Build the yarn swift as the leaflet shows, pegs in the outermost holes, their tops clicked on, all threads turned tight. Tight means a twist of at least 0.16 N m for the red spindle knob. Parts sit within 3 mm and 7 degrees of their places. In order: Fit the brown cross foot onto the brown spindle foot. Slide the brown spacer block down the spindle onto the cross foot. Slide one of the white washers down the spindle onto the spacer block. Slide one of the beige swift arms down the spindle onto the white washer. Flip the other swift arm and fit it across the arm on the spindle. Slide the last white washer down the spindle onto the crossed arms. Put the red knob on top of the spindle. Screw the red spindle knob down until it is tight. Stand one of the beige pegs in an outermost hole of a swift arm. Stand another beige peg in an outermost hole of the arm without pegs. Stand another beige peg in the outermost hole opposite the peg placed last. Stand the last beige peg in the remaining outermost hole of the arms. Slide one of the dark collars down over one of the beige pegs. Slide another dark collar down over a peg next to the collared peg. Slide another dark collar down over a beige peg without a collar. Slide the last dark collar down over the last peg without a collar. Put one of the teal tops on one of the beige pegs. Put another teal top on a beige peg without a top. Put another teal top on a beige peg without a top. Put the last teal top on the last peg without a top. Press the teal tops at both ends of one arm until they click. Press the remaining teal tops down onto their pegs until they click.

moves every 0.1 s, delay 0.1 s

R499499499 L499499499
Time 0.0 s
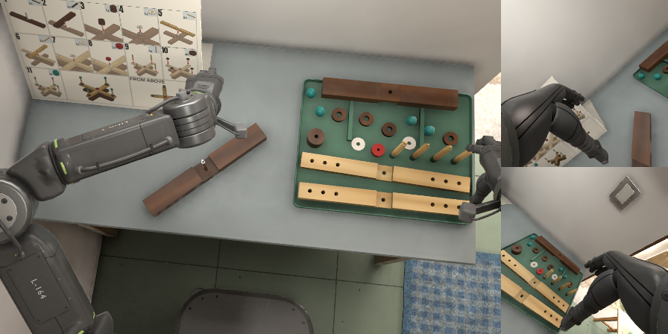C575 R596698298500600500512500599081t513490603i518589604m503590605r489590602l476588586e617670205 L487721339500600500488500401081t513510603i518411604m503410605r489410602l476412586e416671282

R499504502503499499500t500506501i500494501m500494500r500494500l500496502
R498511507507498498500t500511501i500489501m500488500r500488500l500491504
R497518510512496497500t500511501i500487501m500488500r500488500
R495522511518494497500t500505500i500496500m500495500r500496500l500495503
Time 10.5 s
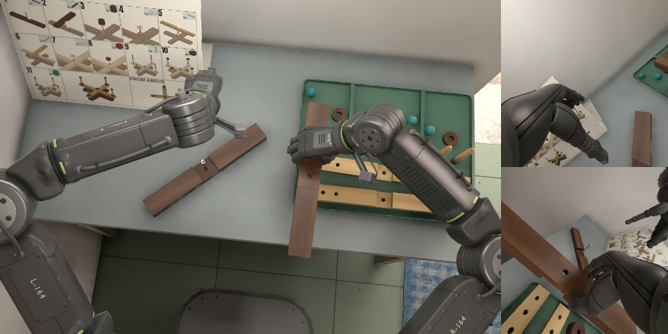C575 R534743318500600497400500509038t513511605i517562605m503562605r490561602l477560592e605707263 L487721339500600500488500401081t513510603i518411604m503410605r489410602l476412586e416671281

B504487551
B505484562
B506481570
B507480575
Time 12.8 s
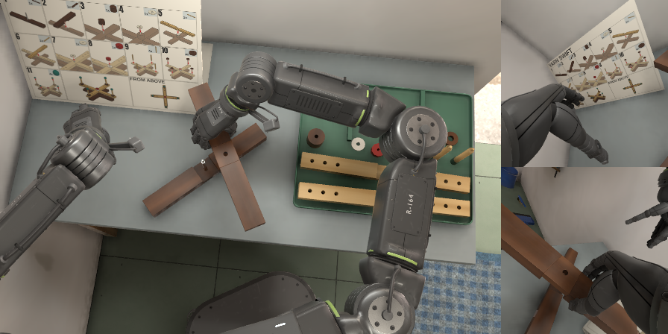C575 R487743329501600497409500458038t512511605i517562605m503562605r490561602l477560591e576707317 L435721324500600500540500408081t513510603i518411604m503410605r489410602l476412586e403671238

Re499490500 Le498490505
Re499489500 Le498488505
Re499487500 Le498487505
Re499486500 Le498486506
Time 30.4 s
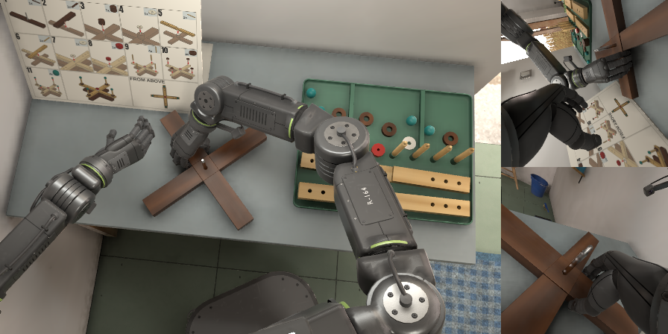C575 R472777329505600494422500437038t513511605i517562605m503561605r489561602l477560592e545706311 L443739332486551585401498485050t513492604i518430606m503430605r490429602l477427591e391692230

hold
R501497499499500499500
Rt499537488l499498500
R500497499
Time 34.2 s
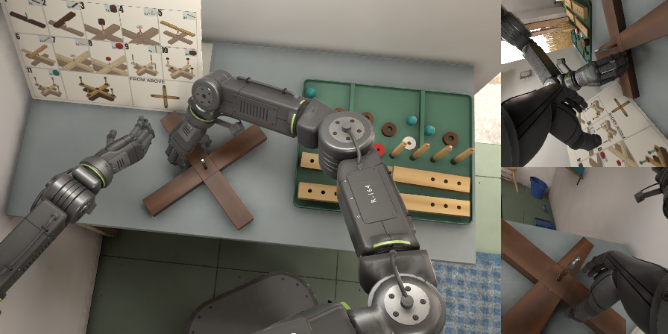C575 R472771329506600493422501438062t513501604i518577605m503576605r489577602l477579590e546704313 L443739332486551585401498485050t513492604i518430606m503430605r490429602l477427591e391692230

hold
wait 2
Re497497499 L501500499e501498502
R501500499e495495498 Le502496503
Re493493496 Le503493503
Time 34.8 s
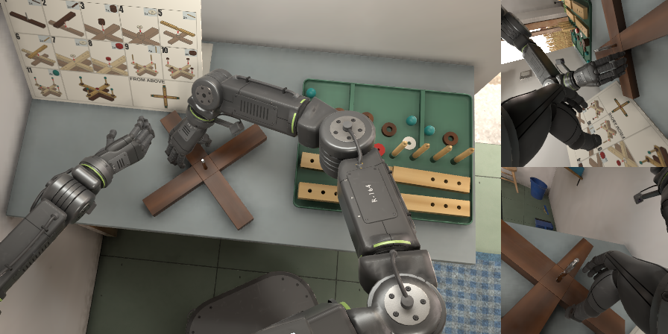C575 R472770329506600493422501438062t513501604i518577605m503576605r489577602l477579590e546703313 L443739332486551585401498485050t513492604i518430606m503430605r490429602l477427591e391692230

Re490491494 Le504490504
Re488490493 Le505488504
Re486488491 Le506486505
Re484486490 Le506484505
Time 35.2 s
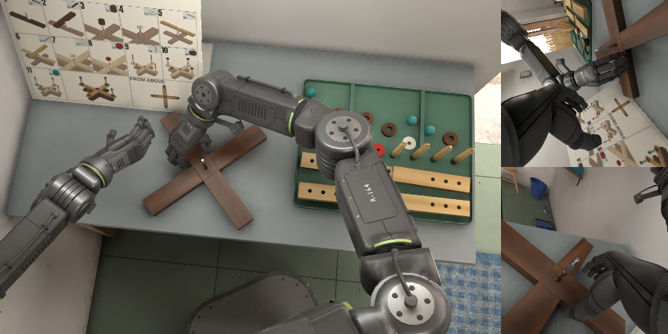C575 R472770329506600493422500438062t513501604i518577605m503576605r489577602l477579590e544701311 L443739332486551585401498485050t513492604i518430606m503430605r490429602l477427591e392690231

Re482485489 Le507483506
Re480485488 Le507482507
Re479485487 Le507482507
Re477485486 Le507482507
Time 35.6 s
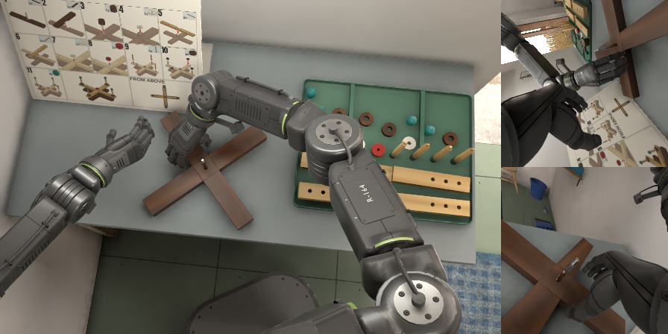C575 R472770329506600493422500438062t513501604i518577605m503576605r489577602l477579590e540696309 L442739332486551585401498485050t513492604i518430606m503430605r490429602l477427591e394685232

Re477486486 Le507484507
Re477487486 Le506485506
R501498499e479489488 L502499498e505488506
Re483492490 Le505491505
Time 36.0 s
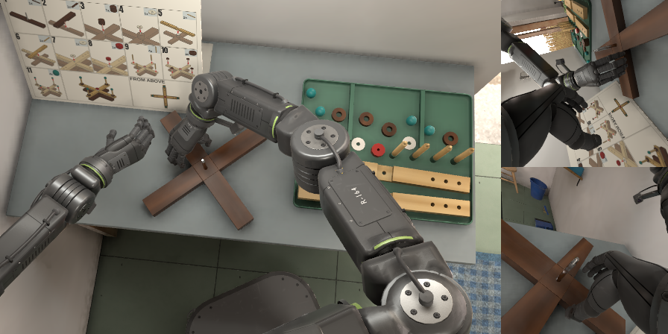C575 R472771329506600493422500438062t513501604i518577605m503577605r489577602l477579590e533692305 L442739332486551585401498485050t513492604i518430606m503430605r490429602l477427591e396680233

hold
hold
hold
L501498499
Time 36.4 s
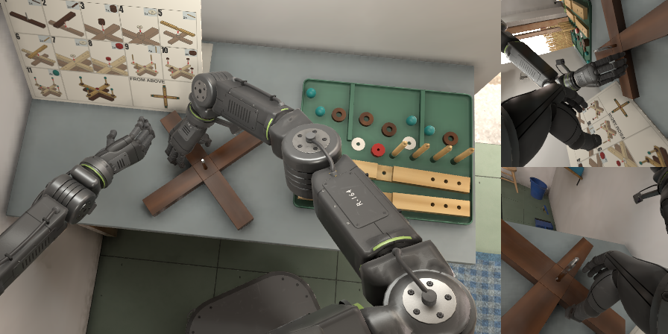C575 R472771330506600493422501438062t513501604i518577605m503577605r489577602l477579590e530690302 L443739332486551585401498485050t513492604i518430606m503430605r490429602l477427591e397679234

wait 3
R502484498t500503500i500497500m500497500r500496500l500497501
R503471499500501500500t500505500i500495500m500495500r500494500l500495501
R510457500500506500500t500505500i500495500m500495500r500494500l500496501
R520453501500512500500t500505500i500495500m500495500l500496500
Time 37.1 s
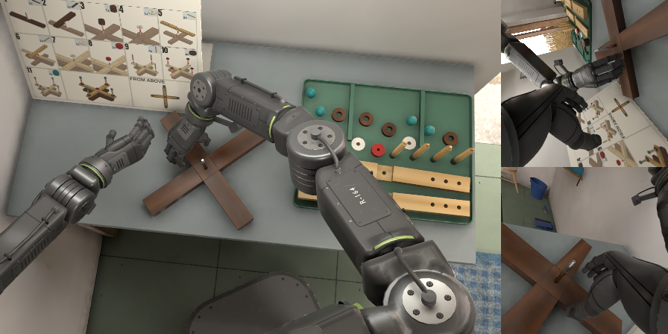C575 R472767330506600493422501438057t513504604i518574605m503574605r489573602l477576591e534689305 L442739332486551585401498485050t513492604i518430606m503430605r490429602l477427591e396678234

R529461502499519500500t500505500i500498500m500499500e567480520
R535474503498523500500t501516499i500492500m500496500
R538488503498526500500t500503500i500498500m500499500
R539497504498527500500t500497500i500501500
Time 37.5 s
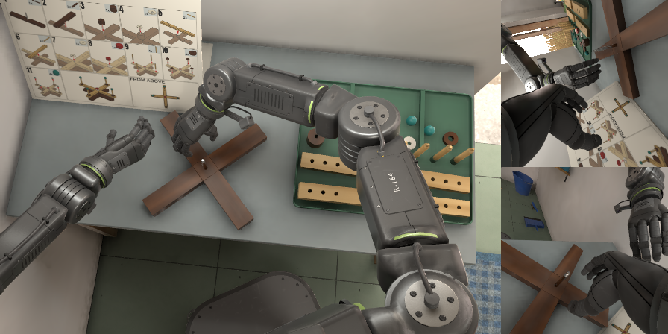C575 R479755331506600493413501451044t513512604i518569605m503570605r489570602l477572591e554683312 L443739332486551585401498485050t513492604i518430606m503430605r490429602l477427591e396678234

R539501504498527500500i500503500
R539503504498527500500
R539504504498527501500
R539504504498527501500e542492492
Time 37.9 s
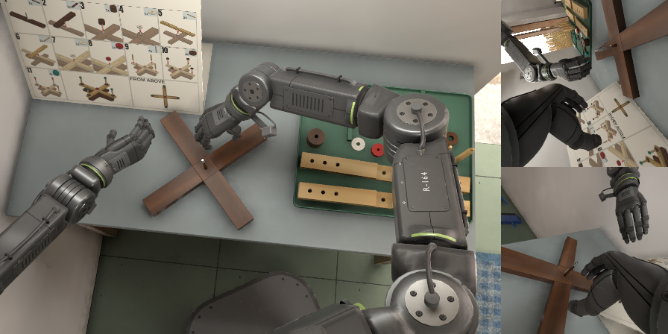C575 R490755332503599490402501478046t513510604i518569605m503569605r489570602l477572591e570682311 L443739332486551585401498485050t513492604i518430606m503430605r490429602l477427591e396678234

R539504505499527501500
R539504505499527500500
R539504505499527500500
R538504504498527500500
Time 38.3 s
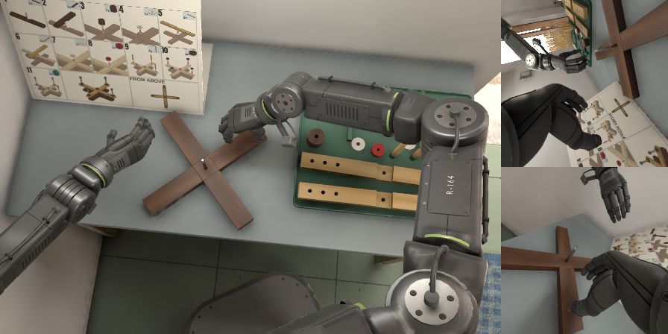C575 R502757334500599488400500507047t513509604i518569605m503569605r489570602l477572591e584679308 L443739332486551585401498485050t513492604i518430606m503430605r490429602l477427591e396678234

R538504504498526501500
R538504504498526501500
R538504504499526501500
R538504504499527500500
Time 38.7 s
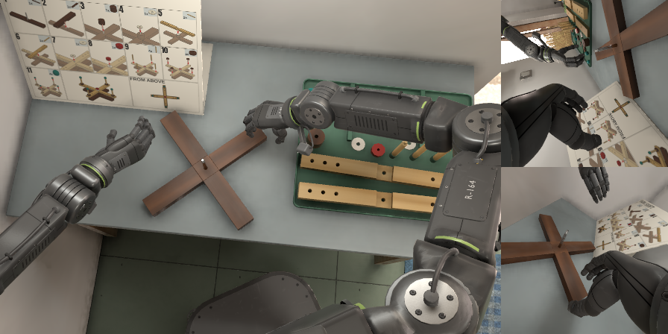C575 R514758336495599487406500535047t513509604i518569605m503569605r489570602l477572591e594676304 L443739332486551585401498485050t513492604i518430606m503430605r490429602l477427591e396678234

R538504504499527501500
R538504503499527501500
R538504504499527501500
R538505504499527501500
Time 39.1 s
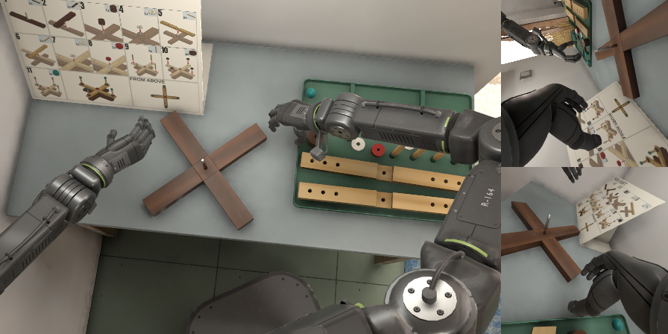C575 R526760337491599488420500560047t513509604i518569605m503569605r489570602l477572591e602674299 L443739332486551585401498485050t513492604i518430606m503430605r490429602l477427591e396678234

R538506504500527501500
R536508504500526501500
R530512503500522501500
R523514502500516500500
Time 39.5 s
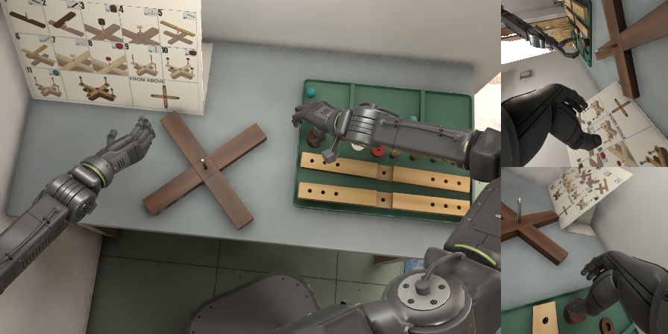C575 R537762339487599490440500580047t513509604i518569605m503569605r489570602l477572591e609676291 L443739332486551585401498485050t513492604i518430606m503430605r490429602l477427591e396678234

R513512501
R506507500
R502503499500502500500
hold
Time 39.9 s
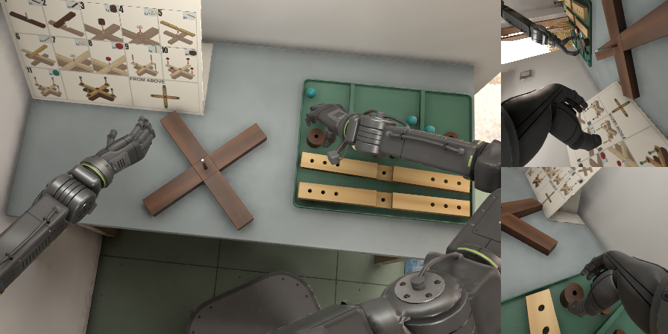C575 R543766340485599491452500588047t513509604i518569605m503569605r489570602l477572591e611678288 L443739332486551585401498485050t513492604i518430606m503430605r490429602l477427591e397678234

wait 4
R499499499
hold
hold
R498506499
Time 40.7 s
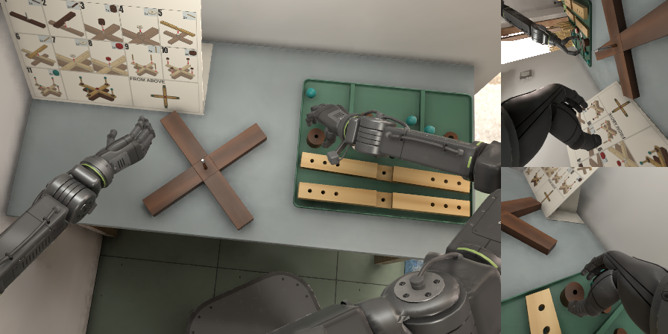C575 R543766340485598491452500588047t513509604i518569605m503569605r489570602l477572591e611679288 L443739332486551585401498485050t513492604i518430606m503430605r490429602l477427591e397678234

R498513500
R498520500501500500500
R499523500
R500522499
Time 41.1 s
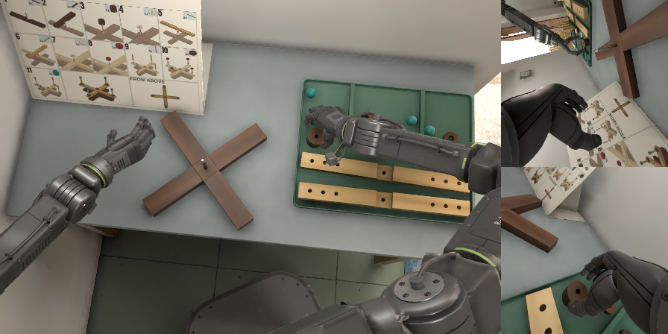C575 R542770340485598492452500588047t513509604i518569605m503569605r489570602l477572591e609681288 L443739332486551585401498485050t513492604i518430606m503430605r490429602l477427591e397678234

R499518499
R500512499
R500506499500500500500
hold
